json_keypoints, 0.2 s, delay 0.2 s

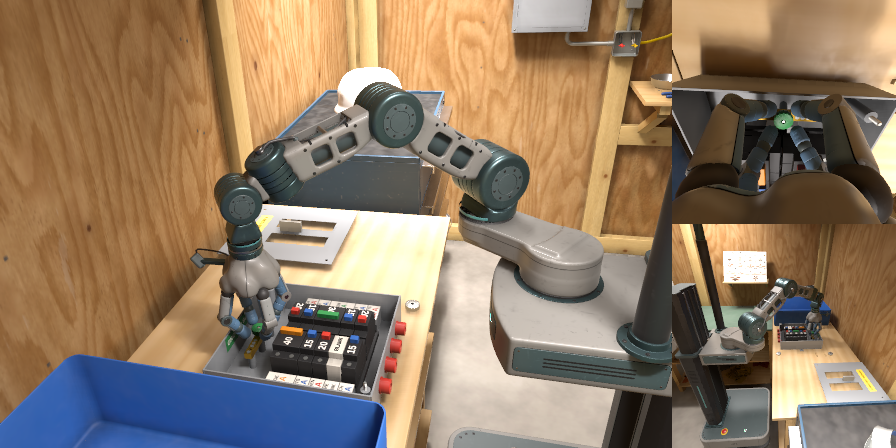R 592 191 65, 0 -1 -100, -67 -74 1, 33, tips 0 -26 157, 26 0 158, 0 26 158, -26 0 158. Base. Camera 202 931 704, 26 -84 -47, -96 -26 -6
{"arm": {"points": [591.9, 192.5, 185.5, 610.0, 211.2, 65.3, 574.2, 171.8, 65.6], "thumb": [0.0, -26.2, 157.4], "index": [26.1, 0.0, 157.7], "middle": [0.0, 26.1, 157.8], "ring": [-26.0, 0.0, 157.7]}, "base": [0.0, 0.0, 0.000]}

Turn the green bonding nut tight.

{"arm": {"points": [591.7, 192.6, 189.5, 601.8, 216.2, 69.3, 582.6, 167.2, 69.6], "thumb": [0.0, -26.3, 157.4], "index": [25.7, 0.0, 157.6], "middle": [0.0, 25.6, 157.7], "ring": [-25.9, 0.0, 157.6]}}
